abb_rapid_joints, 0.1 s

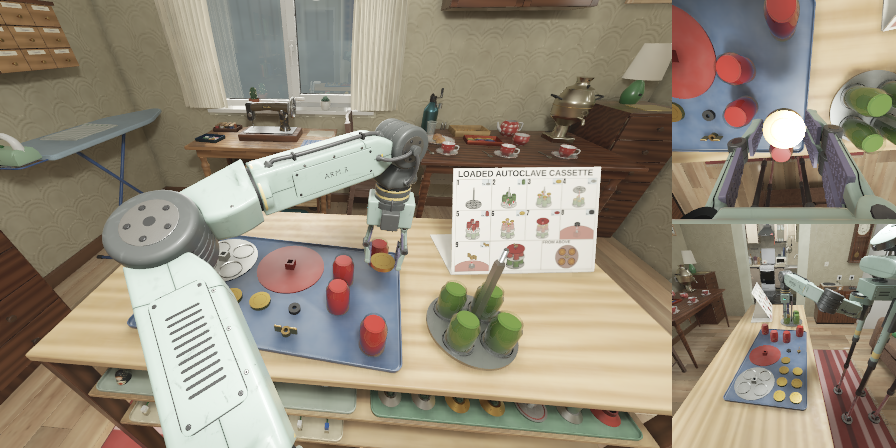R joints -47 110 77 103 -113 -98 126, 687 -64 174, -1 1 -100, -9 -100 -1, 52. Torso joints 612. Base. Camera 244 6 560, 82 6 -57, 7 -100 0
MoveAbsJ [-47.4,110.2,77.5,103.0,-112.7,-97.5,126.0], vmax, fine, tool0;
g_MoveTo 51.6;
Set_torso [612.5];
Set_base [0.0,0.0,0.0];

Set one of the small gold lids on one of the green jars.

MoveAbsJ [-37.8,111.9,79.4,96.5,-113.2,-97.5,123.1], vmax, fine, tool0;
g_MoveTo 42.5;
Set_base [-0.1,-0.1,0.0];
